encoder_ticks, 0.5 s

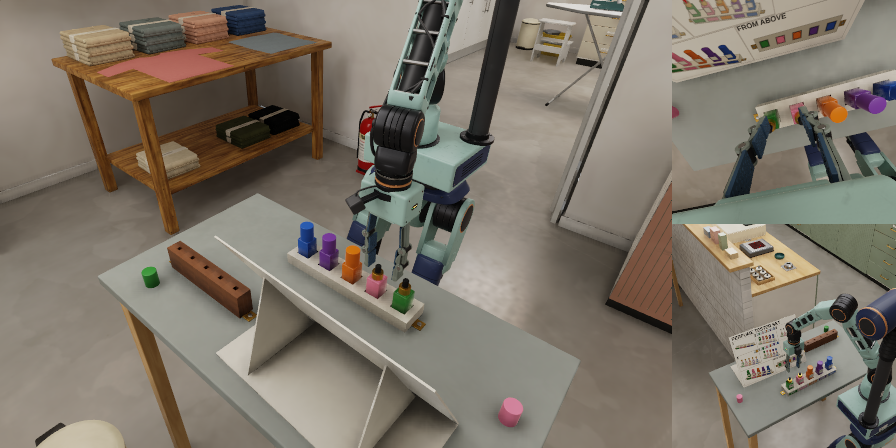R joints -44 29 -22 113 15 42 13, 428 198 145, 0 0 -100, 1 -100 0, 53. Torso joints 410. Base. Camera 994 540 701, -63 -52 -58, -65 76 2
1542,2373,1800,3331,2223,2523,2197,53,410,0,0,2048

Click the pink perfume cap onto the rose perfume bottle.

1453,2506,1821,3130,2248,2590,2325,53,410,0,0,2048
